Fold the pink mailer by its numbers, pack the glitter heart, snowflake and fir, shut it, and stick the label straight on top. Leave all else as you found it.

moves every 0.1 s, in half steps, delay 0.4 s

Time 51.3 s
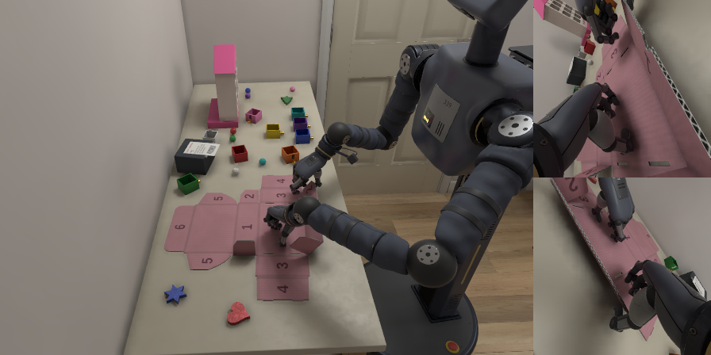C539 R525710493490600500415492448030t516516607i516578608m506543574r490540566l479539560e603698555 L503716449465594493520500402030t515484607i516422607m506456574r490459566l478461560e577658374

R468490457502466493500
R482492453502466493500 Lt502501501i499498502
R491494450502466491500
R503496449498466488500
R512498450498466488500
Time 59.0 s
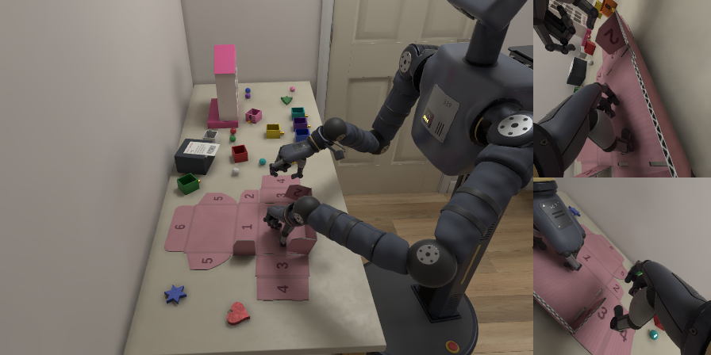C539 R506695491468595500409469474030t516516607i516578607m506543574r490540566l479539560e594699548 L503716449465593493520500402031t516485607i516421608m506456574r490459566l478461560e577658374

R413552529517516488500e435464493
R420554526514512492500e452472485
R434556518508506493500
R448552509503502497500 Li500496502
R470540497
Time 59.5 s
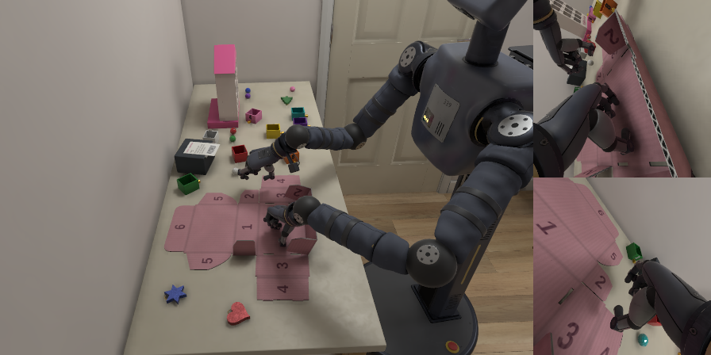C539 R483706502486596525401489488030t516516607i516578607m506543574r490540566l479539560e571690544 L503716449465594493520500402031t516485607i516421608m506456574r490459566l478461560e577658374

R486524488e494496500
R495512483496500501500e492494507 Lt500503502
R495508483493500498500t501499500e494494508
R496502487480498498500e502500512
R494494494468498497500
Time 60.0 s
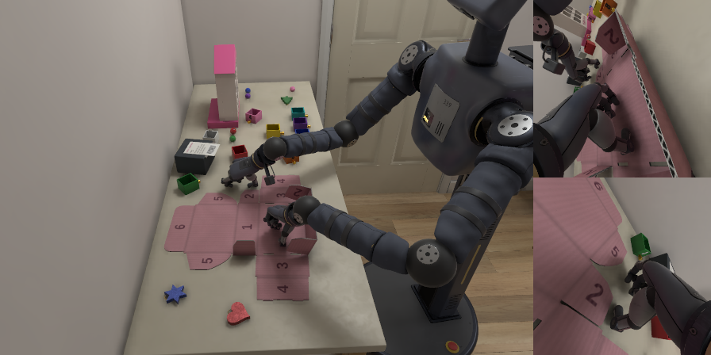C539 R471717505491595530401493492030t515516607i516578607m506543574r490540566l479539560e563685541 L503716449465594493520500402031t516485607i516421608m506456574r490459566l478461560e577658374

R495490497461498495500t502499500
R495488497461496495500
R496486493461496495500t504500500 Lt500502502
R495482489463498496500
R495476485468498499500
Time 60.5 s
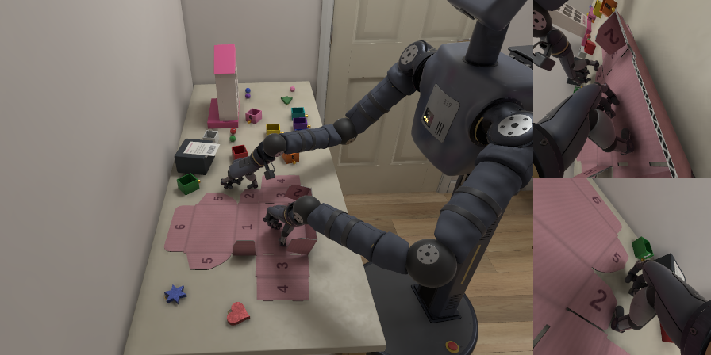C539 R471715502492599514401493493030t514515607i516578607m506543574r490540566l479539560e562685544 L503716449465594493520500402031t516485607i516421608m506456574r490459566l478461560e577658374

R494474479473498500500t506499500
R495476470471498500500
R495480462469498501500t506499500
R494490454473498502500
R495500447480498504500 Lt500502502
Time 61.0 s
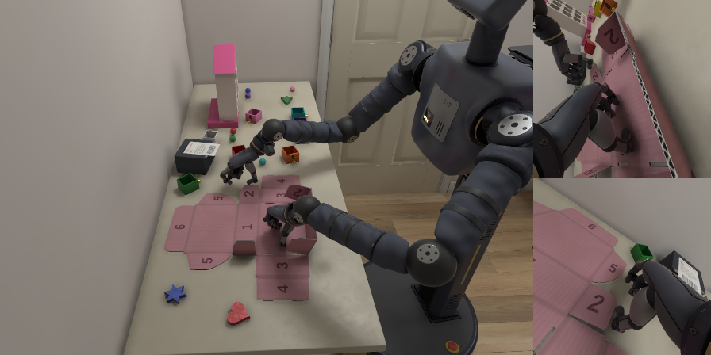C539 R472709500493598481401491492030t514516607i516578607m506543574r490540566l479539560e566686548 L503716449465594493520500402031t516485607i516421608m506456574r490459566l478461560e577658374

R497514440490496507500 Lt499502502
R495524437496494507500t500499500 L499540498
R495532437502492506500t498498500e490496488 Li500497503
R492522440505492503500t498499500e478486496
R493530448506492500500t498499500e474482497 Lt500502502
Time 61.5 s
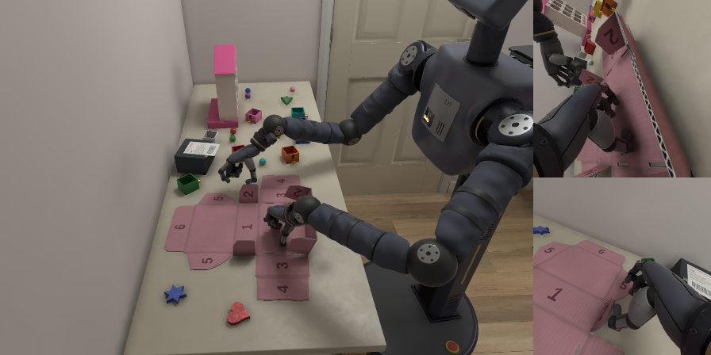C539 R471701489490590458401486492030t520516607i516578607m506543574r490540566l479539560e567687546 L503716449465593493521500402031t515485607i516421607m506456574r490459566l478461560e577658374

R494540452506492500500t498500500e479486492 Li500498502
R495552462508492498500e483488491
R494548475506492494500t499500500e487490491
R495506504499500498500e496496507 Lt500501502
R493462531493508504500
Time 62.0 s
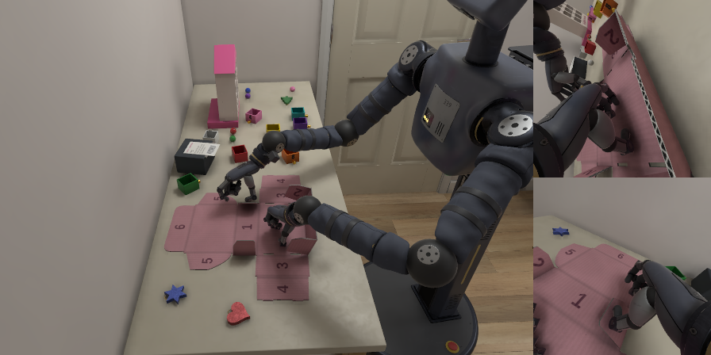C539 R471707473490591460403483484031t517515607i516578607m506543574r490540566l479539560e563686542 L503716449465593493521501402031t515485607i516421608m506456574r490459566l478461560e578658374

R493454559490512503500
R493464573491512498500 Li500499502
R493484580498512492500
R490496576501510489500t500501500
R492504548502506491500
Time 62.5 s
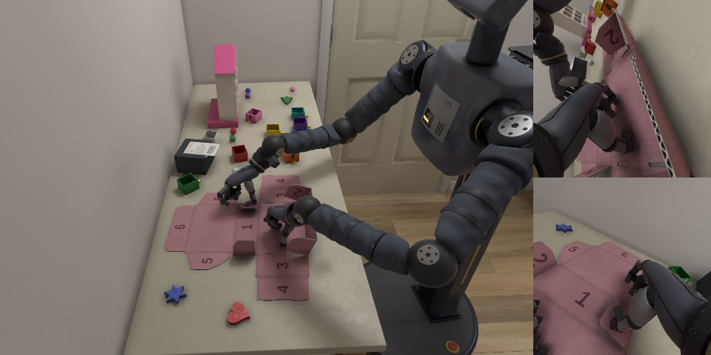C539 R471707474490591460403482484031t516515607i516578607m506543574r490540566l479539560e562684544 L503716449465594493520501402031t515485607i516421608m506456574r490459566l478461560e577658374

hold
R494506500 Li500499502
hold
hold
hold
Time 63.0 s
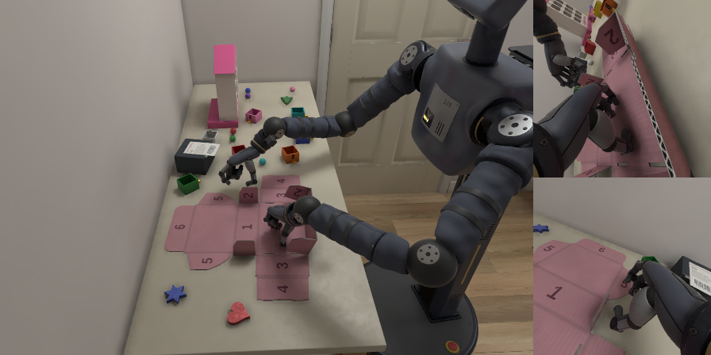C539 R472703491491591459401487493030t516516607i516578607m506543574r490540566l479539560e564684555 L503716449465593493520501402031t515485607i516421608m506456574r490459566l478461560e578658374

R507486517508500498500 Li501500502
R521470533514502498500
R534478544522504497500
R544498549530506497500
R548510548534506496500
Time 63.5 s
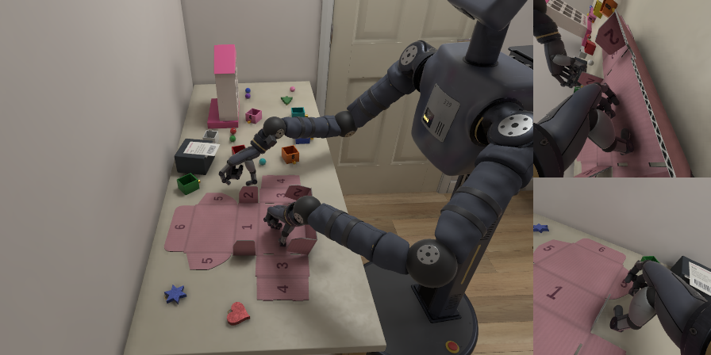C539 R472703491491591460401487492030t516516607i516578607m506543574r490540566l479539560e564684555 L503716449465594493520501402031t515485607i516421608m506456574r490459566l478461560e577658374

R547520546534506496500 Lt500500502
R546526547534506496500
R546530547534508496500
R545532545534508496500 Li501501502
R547538544536506495500
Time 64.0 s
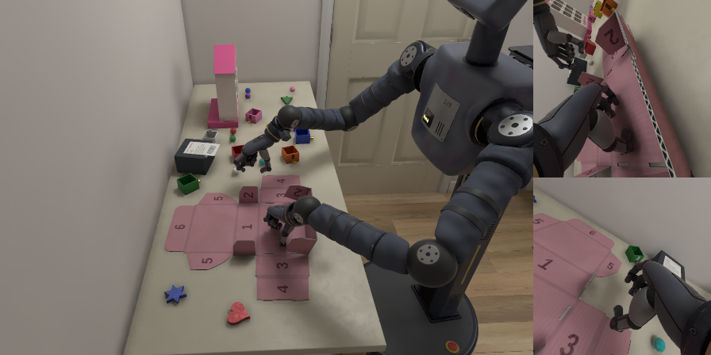C539 R484699504492598484401491494030t516516607i516578607m506543574r490540566l479539560e568683563 L503716449465594493520501402031t515485607i516421608m506456574r490459566l478461560e577658374

R547544544534506496500e521498527
R547550546532506496500
R539552538524504497500
R527550527514502498500 Lt500500502i501501501
R511538509
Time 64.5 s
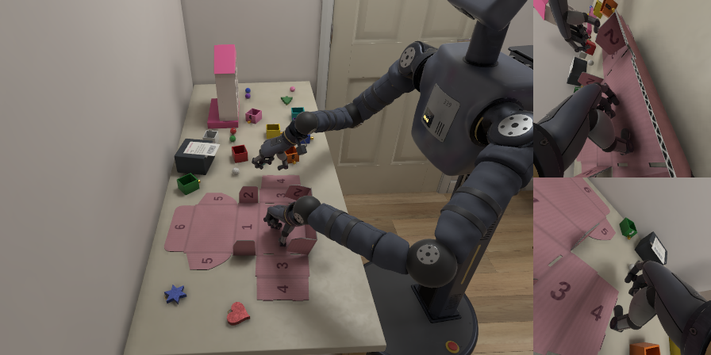C539 R499706517494599516400494499030t516516607i516578607m506543574r490540566l479539560e574683570 L503716449465594493520501402031t515485607i516421608m506456574r490459566l478461560e577658374

R500526494
R493512485498500499500
R492506481493500498500t502499500
R493500485480500498500
R493492492466498498500t504499500
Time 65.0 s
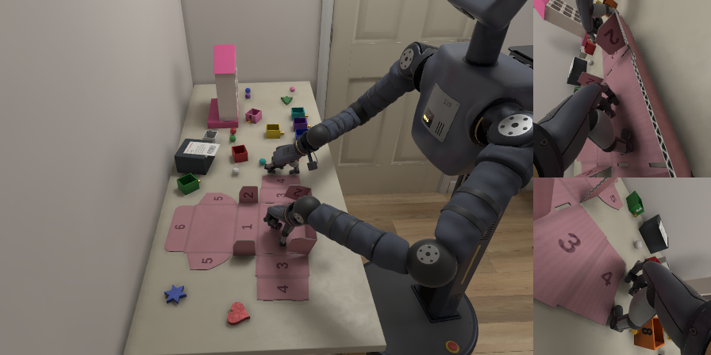C539 R508717525496595530400495501030t515516607i516578607m506543574r490540566l479539560e581684575 L503716449465593493520500402031t515485607i516421607m506456574r490459566l478461560e577658374

R493486492460498500500t505499500
R495482489460498500500t505499500
R496478487460498500500t506499500 Lt500499502
R495472483460500500500t508499500
R494468475462500499500t509498500
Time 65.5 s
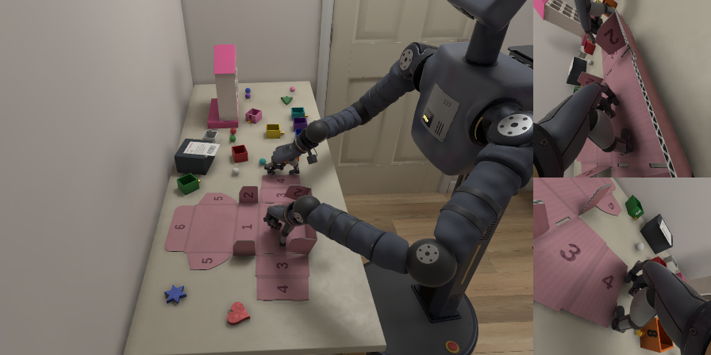C539 R508716523497599514400496501030t513516607i516578608m506543574r490540566l479539560e583684577 L503716449465594493521500402031t514485607i516422607m506456574r490459566l478461560e577658374

R495466468462498499500t510498500 Lt501499502
R494472458464498498500t511498500 Li500500502
R494484452466500498500t511498500e508510493
R496502451468500497500t511498500
R495522457470502499500
